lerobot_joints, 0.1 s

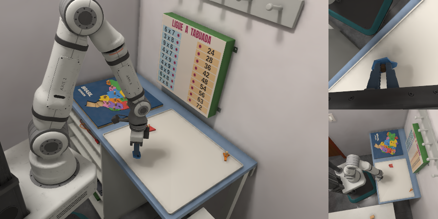R joints 29 13 144 0 23 -153, 329 -153 831, 0 0 -100, 83 56 0, 10. Torso joints 430. Camera -298 -617 1580, 71 41 -57, 56 -82 10
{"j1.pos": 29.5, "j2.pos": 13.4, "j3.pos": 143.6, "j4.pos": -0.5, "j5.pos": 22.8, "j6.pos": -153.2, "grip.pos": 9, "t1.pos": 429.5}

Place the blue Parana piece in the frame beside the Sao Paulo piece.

{"j1.pos": 21.0, "j2.pos": 11.1, "j3.pos": 142.9, "j4.pos": -0.5, "j5.pos": 26.0, "j6.pos": -128.8, "grip.pos": 0, "t1.pos": 429.5}
